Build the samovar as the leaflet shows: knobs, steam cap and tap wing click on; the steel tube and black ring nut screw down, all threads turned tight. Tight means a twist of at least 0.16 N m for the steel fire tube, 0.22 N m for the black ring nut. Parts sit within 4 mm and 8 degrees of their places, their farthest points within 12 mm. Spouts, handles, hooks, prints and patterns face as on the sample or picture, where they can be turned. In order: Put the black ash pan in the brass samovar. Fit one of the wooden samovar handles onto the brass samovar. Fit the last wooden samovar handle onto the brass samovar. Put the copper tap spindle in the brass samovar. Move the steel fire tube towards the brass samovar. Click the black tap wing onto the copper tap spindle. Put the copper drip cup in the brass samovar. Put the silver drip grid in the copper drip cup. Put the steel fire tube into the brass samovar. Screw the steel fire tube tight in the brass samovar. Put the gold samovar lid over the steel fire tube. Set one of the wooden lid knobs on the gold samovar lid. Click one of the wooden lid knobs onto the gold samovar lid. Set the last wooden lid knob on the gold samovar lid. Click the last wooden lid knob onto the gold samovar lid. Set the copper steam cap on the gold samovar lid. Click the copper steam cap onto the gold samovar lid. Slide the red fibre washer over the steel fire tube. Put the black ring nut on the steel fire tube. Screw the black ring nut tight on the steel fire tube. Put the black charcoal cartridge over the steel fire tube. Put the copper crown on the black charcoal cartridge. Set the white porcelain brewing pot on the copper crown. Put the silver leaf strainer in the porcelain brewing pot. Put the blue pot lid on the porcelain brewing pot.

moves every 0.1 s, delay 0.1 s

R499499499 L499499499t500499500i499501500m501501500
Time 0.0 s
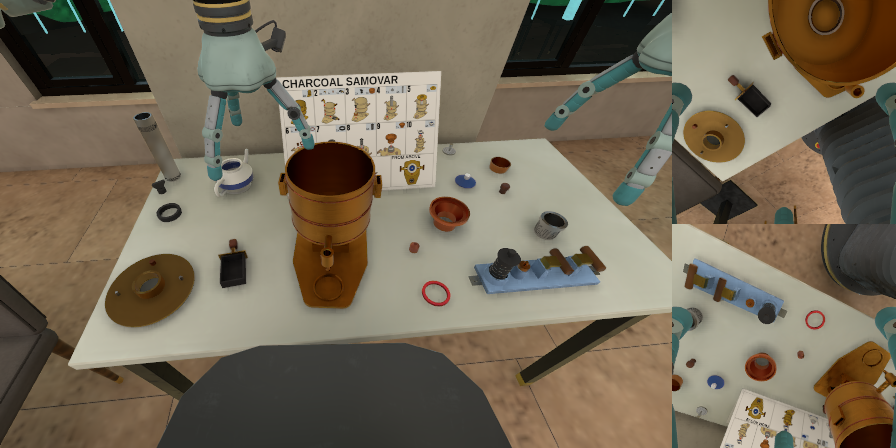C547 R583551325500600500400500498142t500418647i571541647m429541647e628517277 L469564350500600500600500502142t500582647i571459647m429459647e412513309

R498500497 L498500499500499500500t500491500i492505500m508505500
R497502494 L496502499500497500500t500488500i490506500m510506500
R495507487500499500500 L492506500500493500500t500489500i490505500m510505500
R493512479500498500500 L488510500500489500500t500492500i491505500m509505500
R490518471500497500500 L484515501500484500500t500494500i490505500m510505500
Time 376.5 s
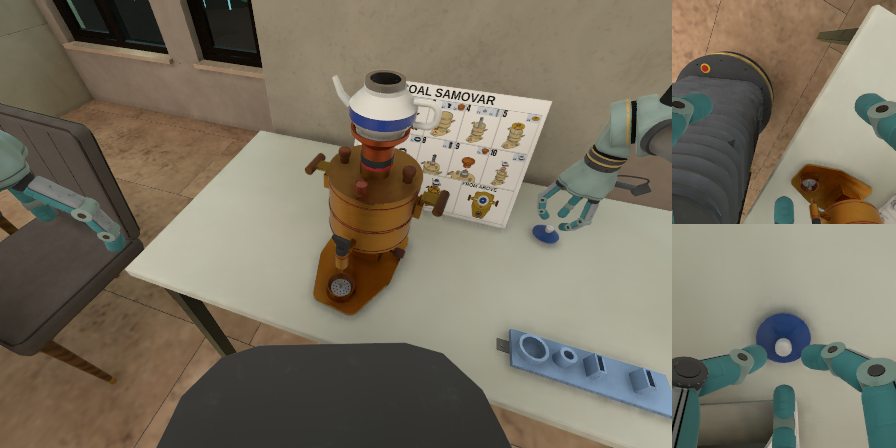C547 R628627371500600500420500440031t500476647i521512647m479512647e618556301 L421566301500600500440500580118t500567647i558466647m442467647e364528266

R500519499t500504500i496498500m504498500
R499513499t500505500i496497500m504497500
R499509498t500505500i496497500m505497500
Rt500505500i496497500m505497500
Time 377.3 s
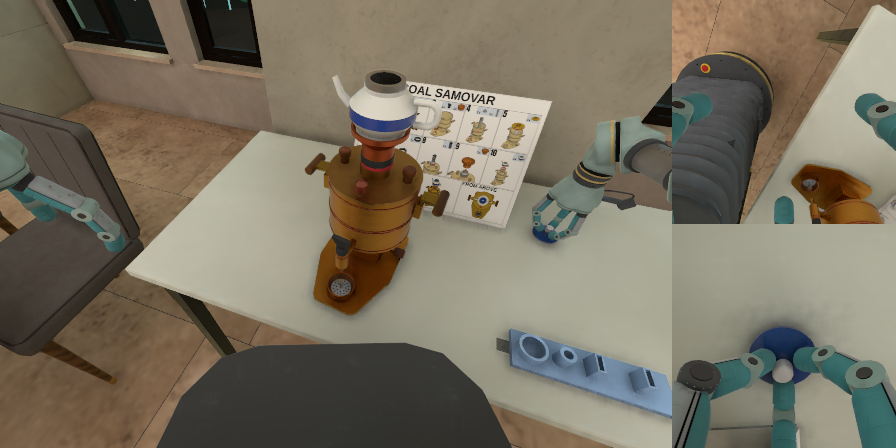C547 R628635371500600500420500440016t500484647i515508647m486508647e617561302 L421566301500600500440500580118t500567647i558466647m442467647e364528266

Ri494497499m506497499
Ri493497499m502499499
Rt500504499i493497497m506497497
Rt500508496i489494493m511494493
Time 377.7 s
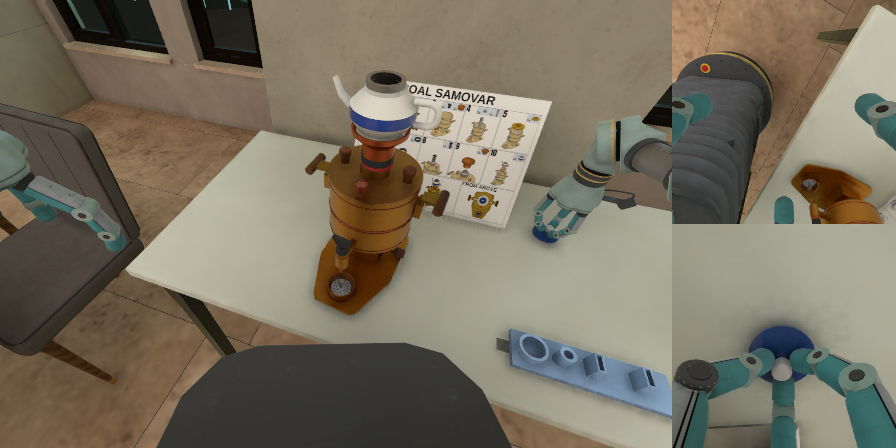C547 R628635371500600500420500440013t500483647i512507648m489506648e617561303 L421566301500600500440500580118t500567647i558466647m442467647e364528266

Rt500512494i486492490m516492490
Rm515492491
Ri486492492
Rt500510495
hold
R500498499
R500494499
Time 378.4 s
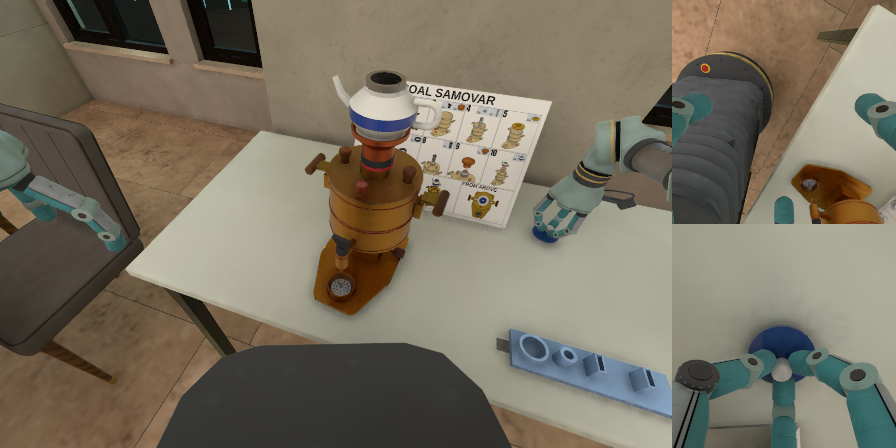C547 R628635371500600500420500440010t500484646i511506646m490506646e617561303 L421566301500600500440500580118t500567647i558466647m442467647e364528266

R497484498
R494472497
R487459496
R480451496
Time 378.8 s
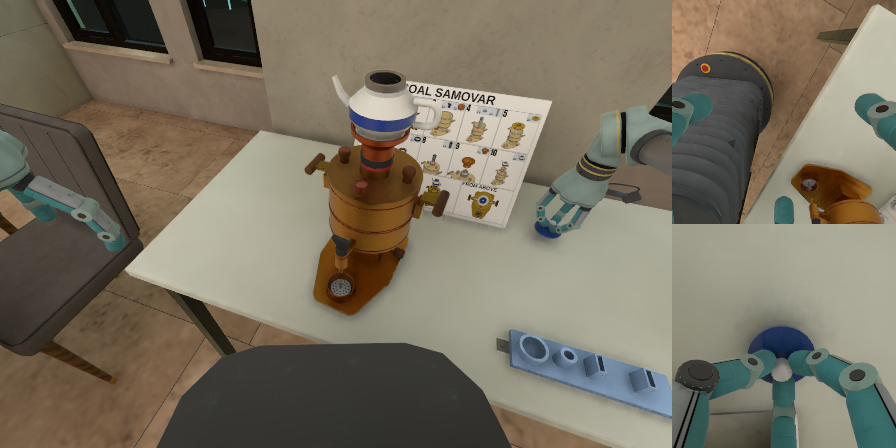C547 R627629370500600500420500440010t500485646i511506646m490506646e618559301 L421566301500600500440500580118t500567647i558466647m442467647e364528266

R471449495
R464450495
R459453494500500500500
R456454494
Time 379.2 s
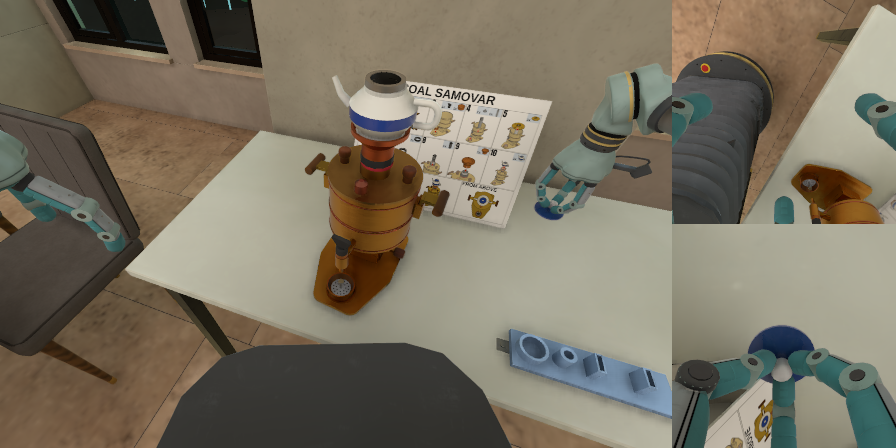C547 R616612369500600500420500440010t500485646i511506646m490505646e621549298 L421566301500600500440500580118t500567647i558466647m442467647e364528266

R455455494
R455456494500500500500i487492492m513491492
R455456495
R456455496
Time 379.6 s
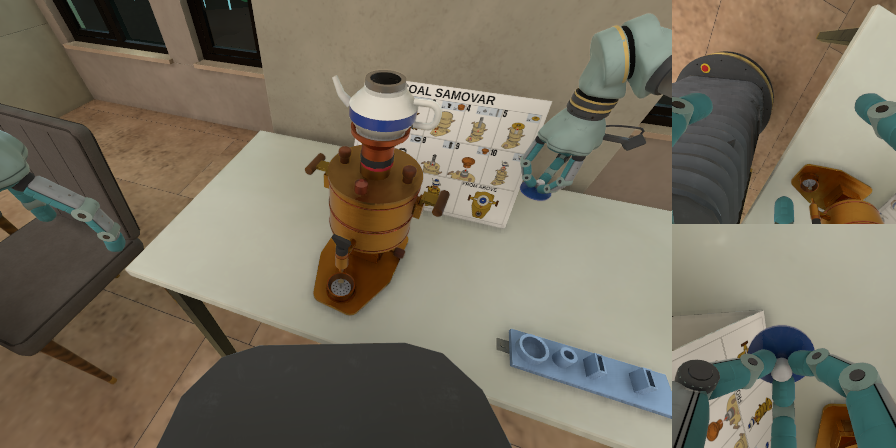C547 R600596367500600501420501440010t500484646i511506646m490505646e620540299 L421566301500600500440500580118t500567647i558466647m442467647e364528266

R457453496500501500500
R458453496
R459452497500502500500
R460452497
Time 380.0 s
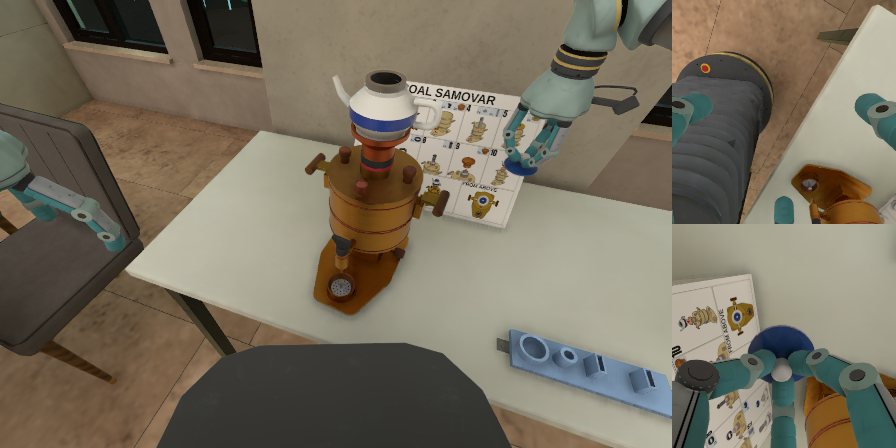C547 R585579366501600501419501441010t500484646i511506646m490505646e615531301 L421566301500600500440500580118t500567647i558466647m442467647e364528266

R461451498500502500500
R461451497500502500500
R461451497500503501500
R460452497
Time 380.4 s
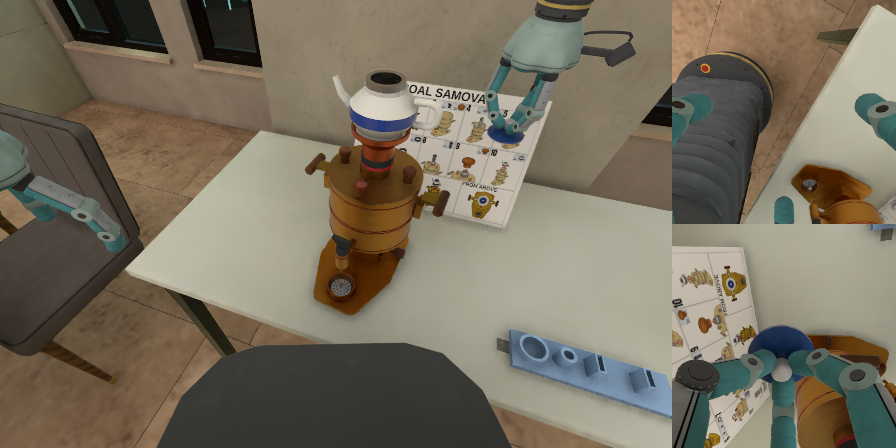C547 R570562366501600501418501443010t500484646i511506646m490505646e605520305 L421566301500600500440500580118t500567647i558466647m442467647e364528266

R459453497500502501500
R457455496
R455457495t500511495i488491493
R453460495
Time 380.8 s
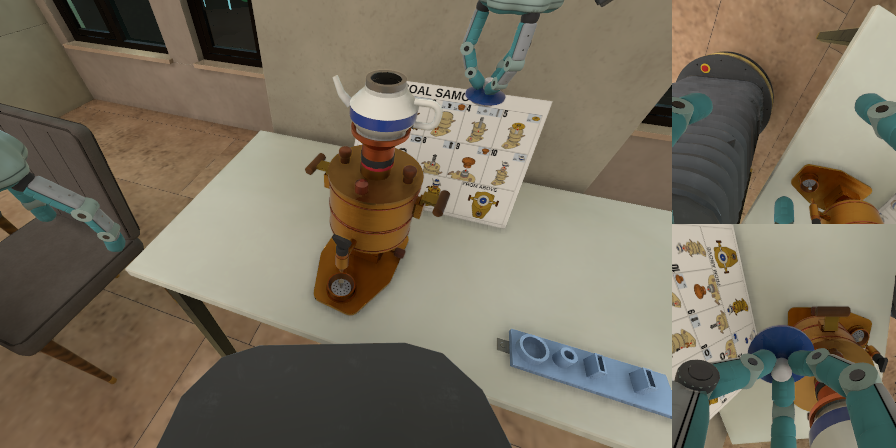C547 R555545365500600501416500445010t500484646i511506646m490505646e592509307 L421566301500600500440500580118t500567647i558466647m442467647e364528266

R451464495
R449469494
R447477493
R448484492500500501500
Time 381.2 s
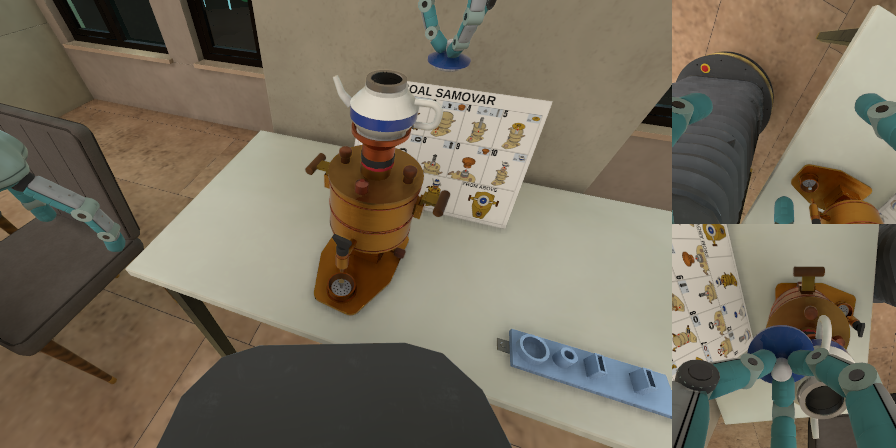C547 R536533363500600501416500445010t500484646i511506647m490505646e575500308 L421566301500600500440500580118t500567647i558466647m442467647e365528266

R455494493
R466501494
R480506496
R491507497
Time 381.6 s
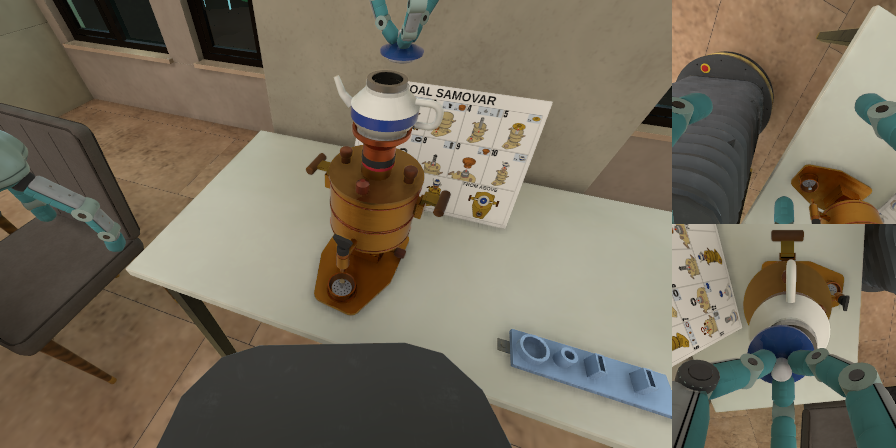C547 R521531361500600501416500445010t500484646i511506647m490505646e562498309 L421566301501600500440500580118t500567647i558466647m442467647e365528266

R498504498
hold
hold
hold
hold
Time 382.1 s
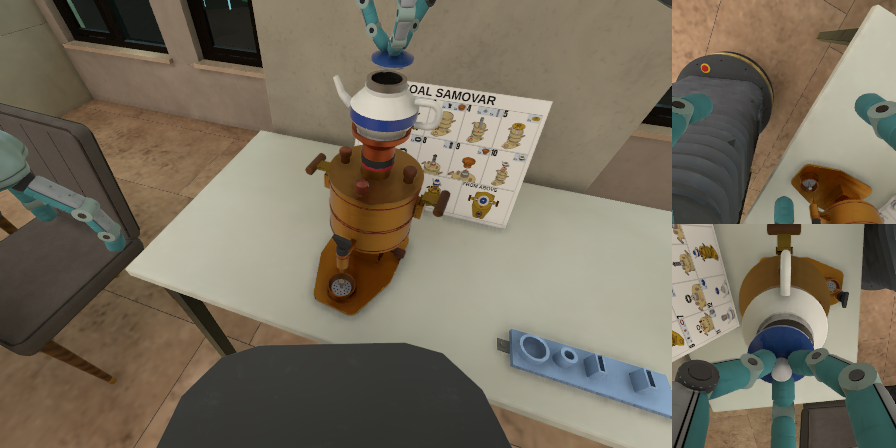C547 R519532361499600500416500445010t500484646i511506647m490505646e561499310 L421566301501600500440500580118t500567647i558466647m442467647e365528266

hold
R503500498
R503501498
hold
Rm512491493
hold
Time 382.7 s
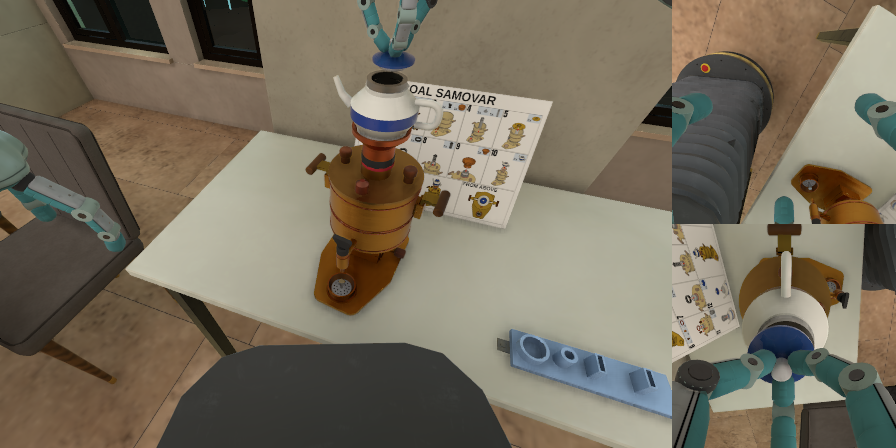C547 R519533361499600501416500445010t500484646i511506647m490505646e562499310 L421566301501600500440500580118t500567647i558466647m442467647e365528266

hold
R501500498
R501501498499500500500
R500503498
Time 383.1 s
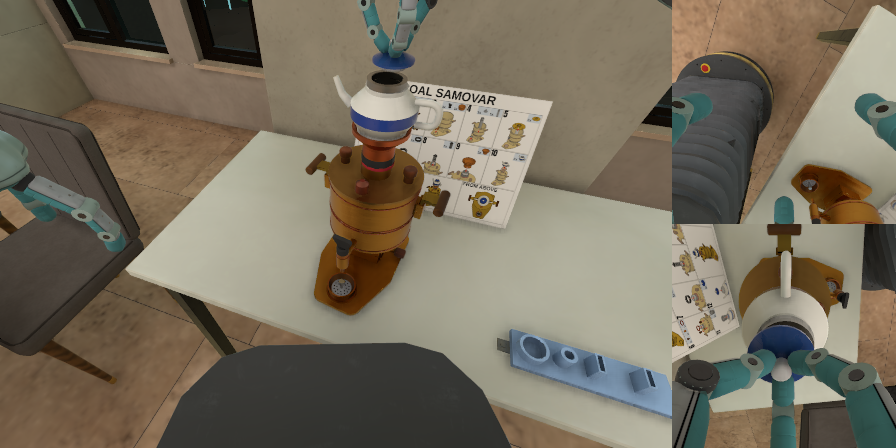C547 R519533361499600500416500445010t500484646i511506647m490505647e562499310 L421566301501600500440500580118t500567647i558466647m442467647e365528266

R499505498498501501500
R498506498
R499507498
R500508497
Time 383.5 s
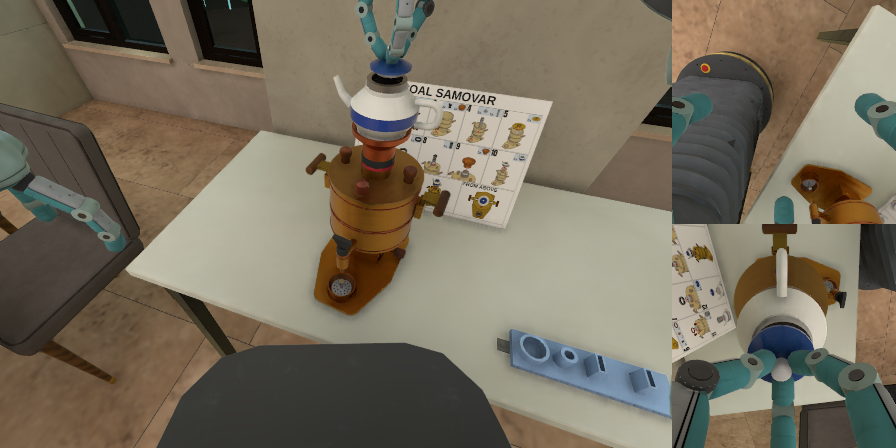C547 R518535361499600498416498446010t500484646i511506647m490505647e562501311 L421566301501600500440500580118t500567647i558466647m442467647e365528266

R501508497
R501507498
R501505499499500500500
hold
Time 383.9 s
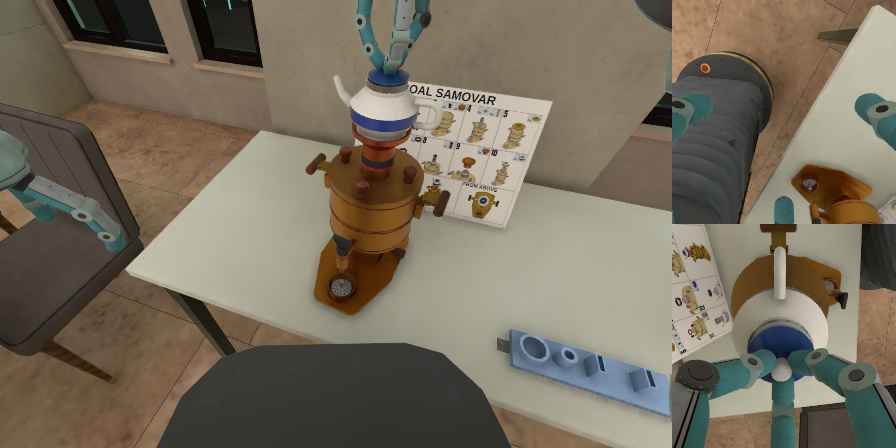C547 R518538361499600498416498446010t500484646i511506647m490505647e564502312 L421566301501600500440500580118t500567647i558466647m442467647e365528266

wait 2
Rt500506498i494495497m506495497
Rt500501500i499500500m501500500
Rt500499500i501501500m499501500
Rt500497500i502501500m498501500
Rt500496499i503502499m497502499
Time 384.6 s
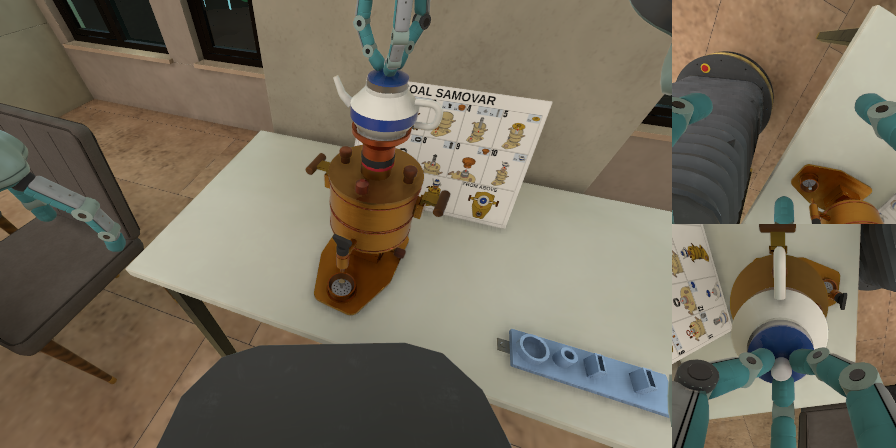C547 R518538361499600498416498446013t500483647i512507647m489506647e563503312 L421566301501600500440500580118t500567647i558466647m442467647e365528266

Rt500493499i507504499m491505499
Rt500496500i507504500m490506500
Rt500499500i505503500m494504500
R501497498i502502500
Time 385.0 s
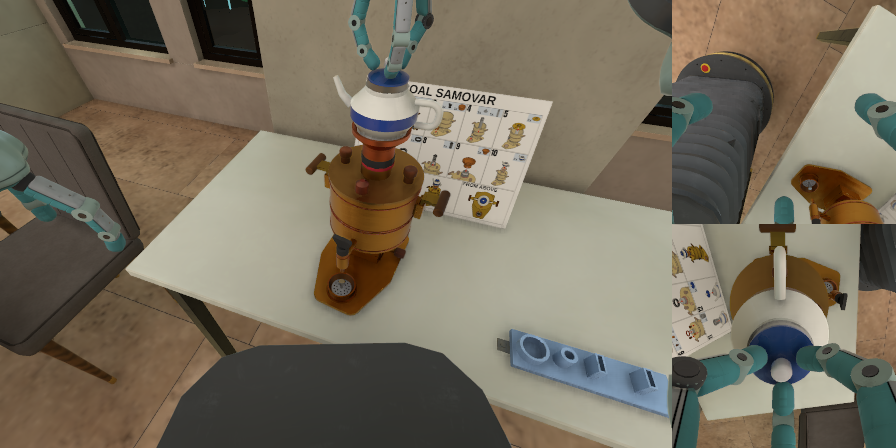C547 R518539361499600497416498446028t500477646i519510647m481510646e563503312 L421566301501600500440500580118t500567647i558466647m442467647e365528266

R501493498t500501500i500501500m501500500
R501487498
R501480498
R503475494t500491500i508505500m492505500
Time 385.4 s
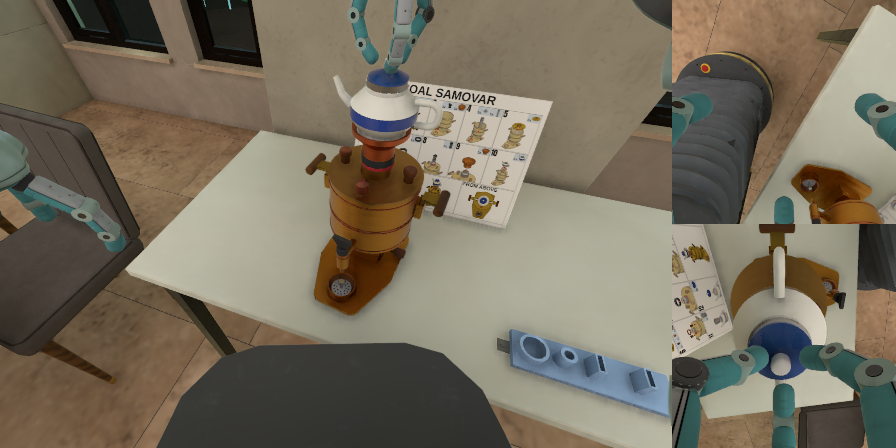C547 R518536361499600497416498446028t500478646i519511647m481511646e562502311 L421566301500600500440500580118t500567647i558466647m442467647e365528266

R505473486t500482500i515509500m484509500
R508476475t500476500i521512500m478513500
R512480463t500474500i524513500m476514500e529490489
R515485453t500481500i518510500m482510500e541493488
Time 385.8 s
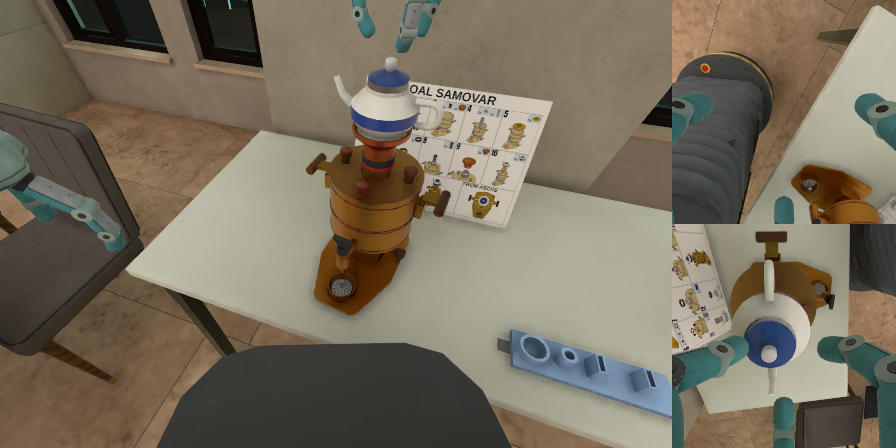C547 R520527355499600498416498446068t500457646i536521647m464521647e562496307 L421566301501600500440500580118t500567647i558466647m442467647e365528266

R517489447
R517491444
R516491443
R516491446
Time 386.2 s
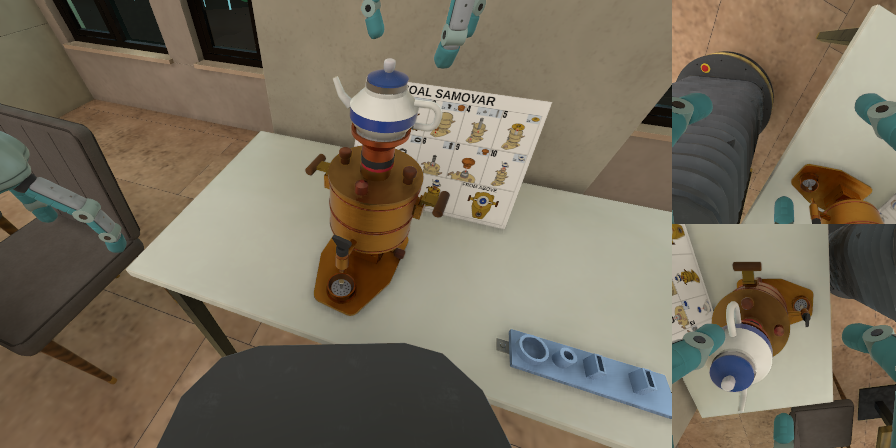C547 R525524337499600498416498446099t500442646i550528647m450528647e577494302 L421566301500600500440500580118t500567647i558466647m442467647e364529266

R515492451e527495482
R512494461e521495484
R509496472
R505497484
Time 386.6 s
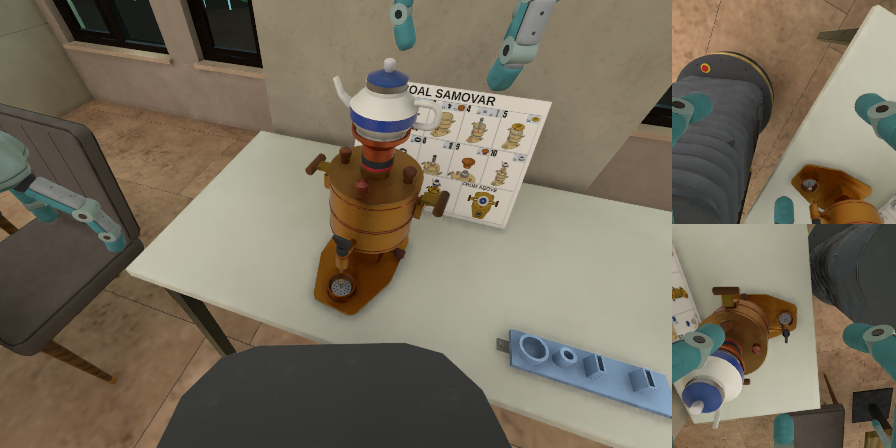C547 R529521321499600498416498446099t500442646i550529647m450529647e588492296 L421566301501600500440500580118t500567647i558466647m442467647e364529266

R503498492
hold
hold
hold
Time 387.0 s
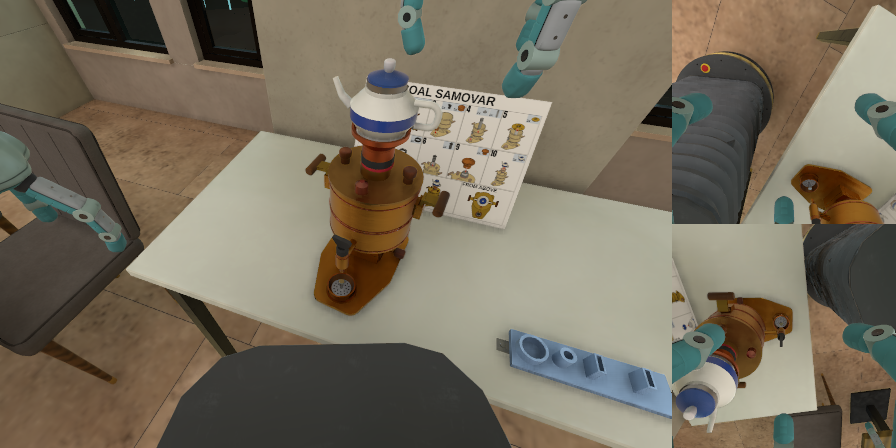C547 R531521317499600498416498446099t500442646i550529647m450529647e590492294 L421566302501600500440500580118t500567647i558466647m442467647e364529266

hold
hold
hold
hold
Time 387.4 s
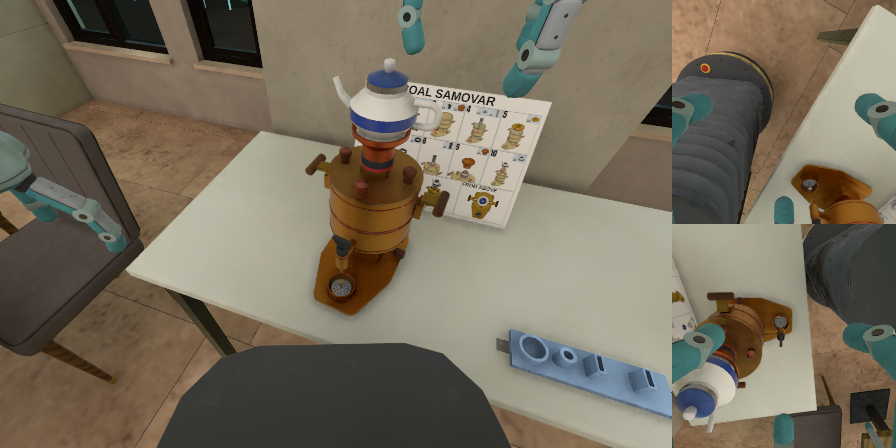C547 R531521317499600497416498446099t500442646i550529647m450529647e590492294 L421566301500600500440500580118t500567647i558466647m442467647e364529266

hold
